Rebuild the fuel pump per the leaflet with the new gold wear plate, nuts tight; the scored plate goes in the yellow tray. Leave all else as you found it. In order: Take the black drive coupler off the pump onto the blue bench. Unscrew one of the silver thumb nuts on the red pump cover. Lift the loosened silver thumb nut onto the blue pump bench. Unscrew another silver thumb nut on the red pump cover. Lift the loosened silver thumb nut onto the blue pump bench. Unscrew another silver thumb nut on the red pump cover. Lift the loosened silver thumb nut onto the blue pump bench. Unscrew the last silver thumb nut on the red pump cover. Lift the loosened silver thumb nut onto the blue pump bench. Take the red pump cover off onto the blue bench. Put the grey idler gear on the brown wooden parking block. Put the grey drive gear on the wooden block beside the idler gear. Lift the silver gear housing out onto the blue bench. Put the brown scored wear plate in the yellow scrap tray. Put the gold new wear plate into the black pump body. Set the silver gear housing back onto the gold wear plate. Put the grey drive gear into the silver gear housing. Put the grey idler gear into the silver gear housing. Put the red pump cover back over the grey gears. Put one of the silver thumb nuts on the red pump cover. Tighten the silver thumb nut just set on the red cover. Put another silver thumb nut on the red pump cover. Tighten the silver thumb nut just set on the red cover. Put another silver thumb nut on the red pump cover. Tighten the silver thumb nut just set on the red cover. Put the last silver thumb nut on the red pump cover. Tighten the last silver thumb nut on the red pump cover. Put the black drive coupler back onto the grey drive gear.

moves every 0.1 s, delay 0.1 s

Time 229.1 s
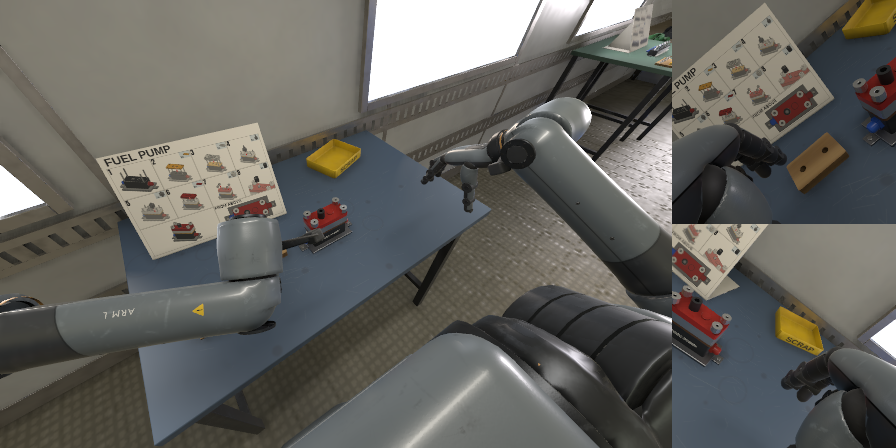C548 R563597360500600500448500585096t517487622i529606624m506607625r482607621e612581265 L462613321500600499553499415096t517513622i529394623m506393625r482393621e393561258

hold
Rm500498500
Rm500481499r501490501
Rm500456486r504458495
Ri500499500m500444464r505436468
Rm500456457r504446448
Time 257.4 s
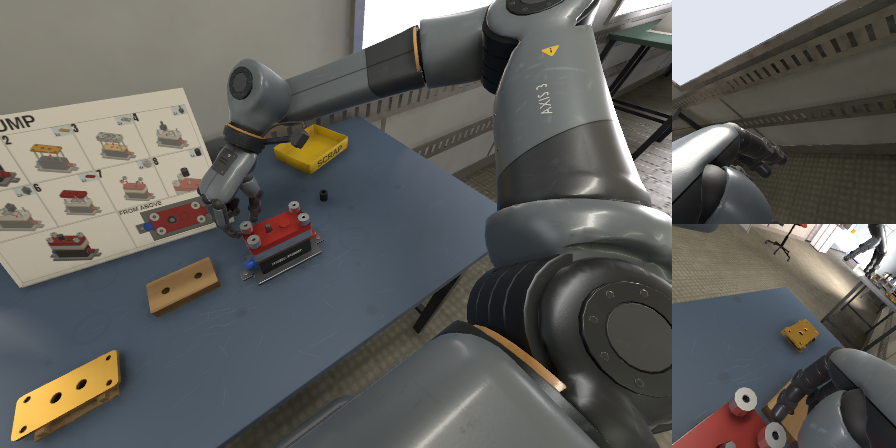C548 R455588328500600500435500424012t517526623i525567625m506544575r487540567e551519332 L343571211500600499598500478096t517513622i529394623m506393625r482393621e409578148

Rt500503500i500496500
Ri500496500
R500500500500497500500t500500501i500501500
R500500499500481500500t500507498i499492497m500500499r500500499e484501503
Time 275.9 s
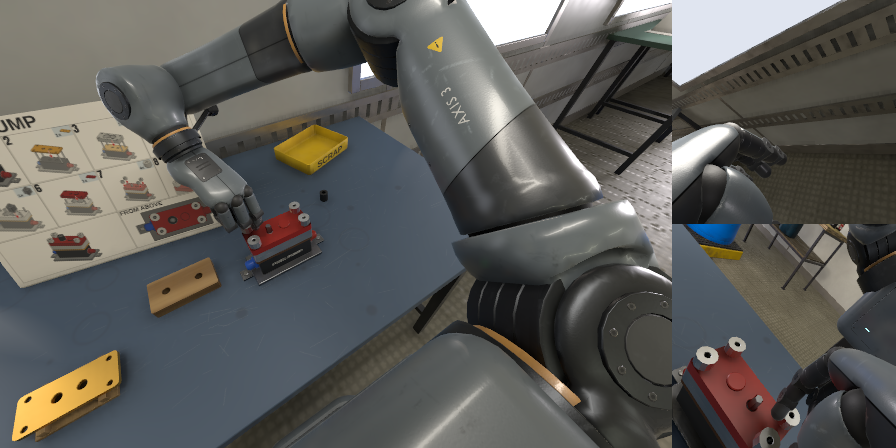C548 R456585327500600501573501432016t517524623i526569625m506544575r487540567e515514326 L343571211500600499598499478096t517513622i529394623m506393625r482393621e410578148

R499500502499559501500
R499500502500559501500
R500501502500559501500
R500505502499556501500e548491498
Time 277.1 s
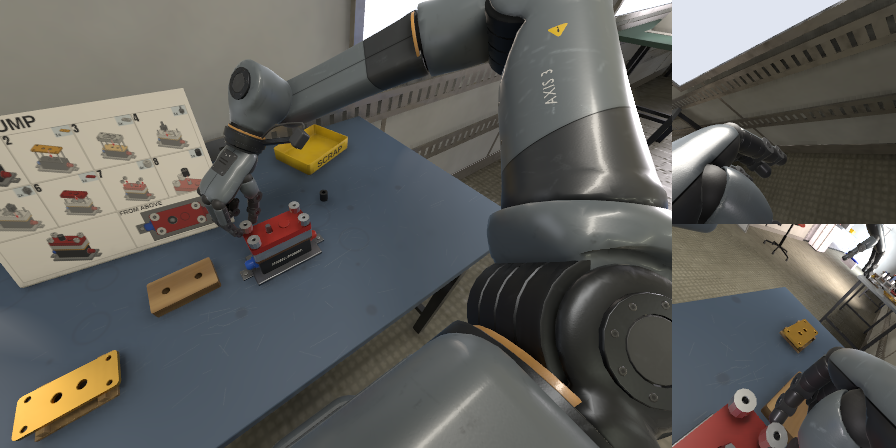C548 R455588328500600500435500424009t517528624i525563625m506544575r487540567e549513330 L343571211500600499598500478096t517513622i529394623m506393625r482393621e410578148

R500500499500472500500t503525491i498476490
R499500499501457500500t503521493i498479491m500500497r500500497
R499500499501447500500t504517494i499483493m500500497r500500497
R500499498500442500500t505519494i498480492m500500497e450507500
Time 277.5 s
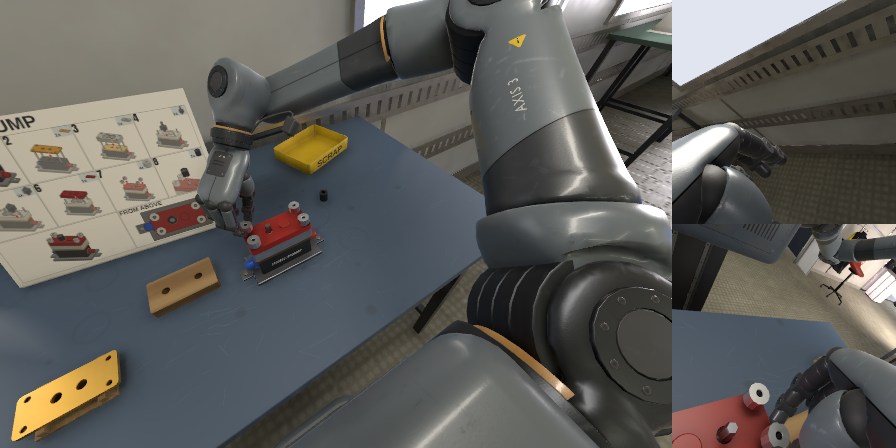C548 R455588328500600500476500403005t514531623i525561624m506544571r487540563e540515332 L343571211500600499598500478096t517513622i529394623m506393625r482393621e409578148

R500499498500441500500t506522492i498478490m500500497r500500497
R500500498500440500500t506523492i498477490m500500497
R501500498501441499500m500500497r500500497e463498488
R501499499501440499500m500500497r500501497
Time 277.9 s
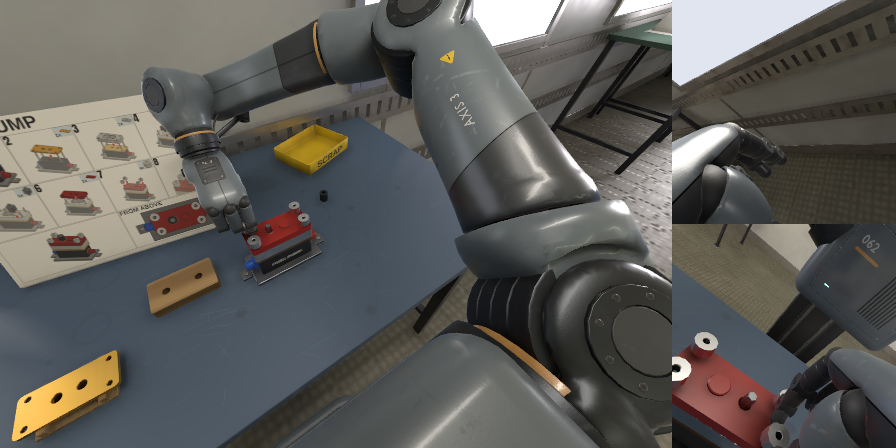C548 R456588327499600499560500420005t515531623i525561624m506544567r487540560e521518331 L343571211500600499598500478096t517513622i529394623m506393625r482393621e410578148

R502499499501441500500e480487485
R502499499501440500500i498479491m500501498
R502499500501440500500t506522492m500501498r500501499
R502499500500440500500t506521493i498480492r500502499
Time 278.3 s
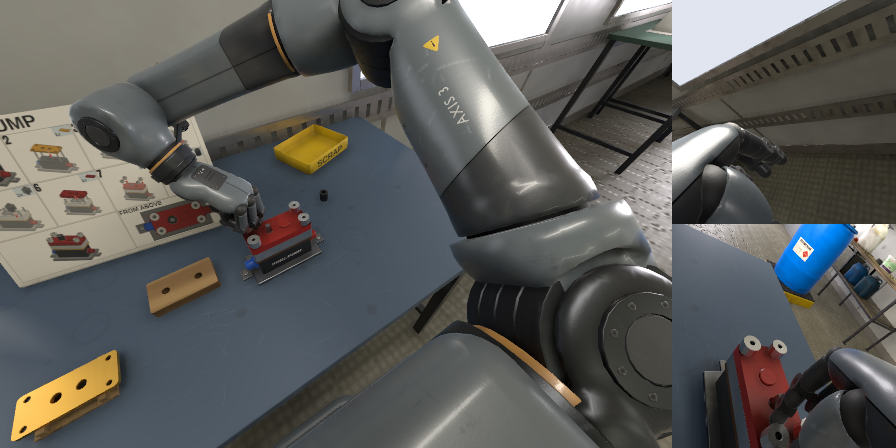C548 R457588327499600500600501496006t515530623i525561624m506544564r487541557e513514325 L343571211500600499598500478096t517513622i529394623m506393625r482393621e410578148

R502499501501440500500e514479493
R502500501501440500500t506520493i498481492
R502500501501440500500
R502500502500441500500t506518494i499483493e539487501
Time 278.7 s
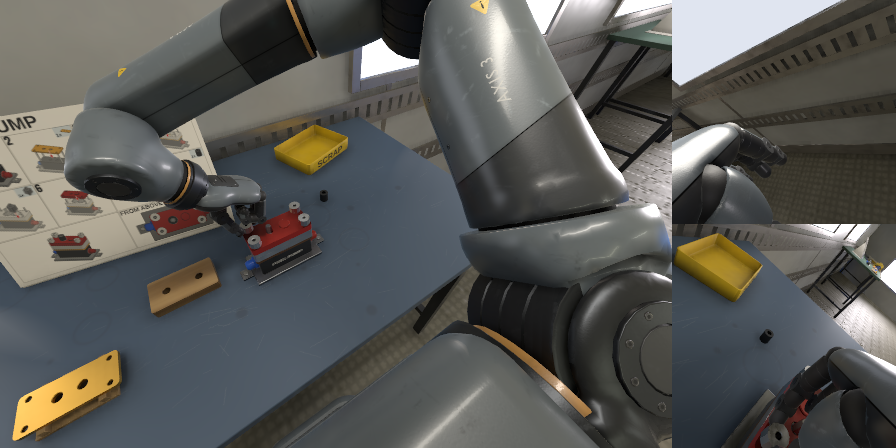C548 R457588327500600500566501575006t516530623i525561624m506545563r486543556e518506323 L343571211500600499598499478096t517513622i529394623m506393625r482393621e410578148

R501500502500441500500
R501500502500441500500
R500500502499440501500t505520494i499482493e559508506
R500500501499443501500t505520493i499481492
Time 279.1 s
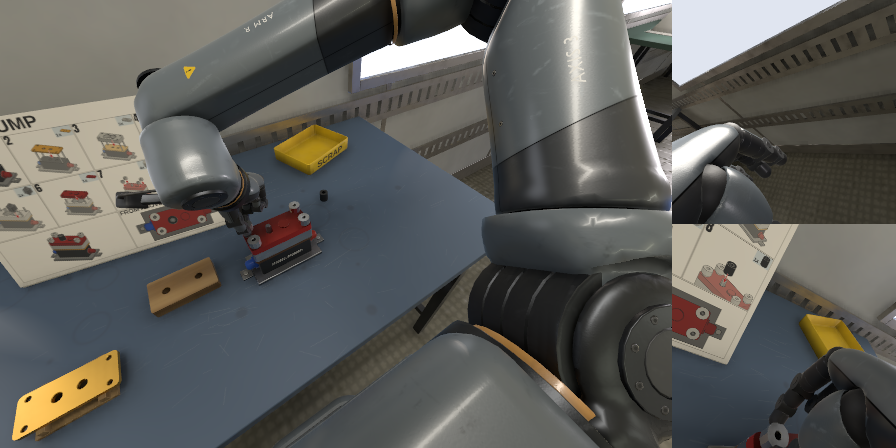C548 R457588328501600499483501599006t516530623i525561624m506545563r486543556e537503325 L343571211500600499598499478096t517513622i529394623m506393625r482393621e410578148

R500500500500447501500t505521493i498480492
R499499500500450501500
R499499500499454501500t505521493i498480491
R499499500499460501500
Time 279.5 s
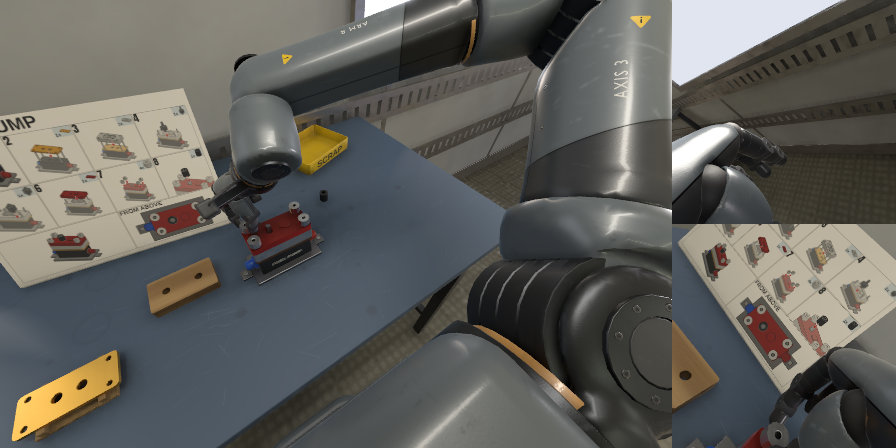C548 R457588328501600500419501559006t516531623i525561625m506545563r486543556e559511326 L343571211500600499598499478096t517513622i529394623m506393625r482393621e410578148

R500497501499476501500e513511501
R500495501499493501500
R500494500500504501500t505521493i498478491
R500494499500508501500t506523492i498478490
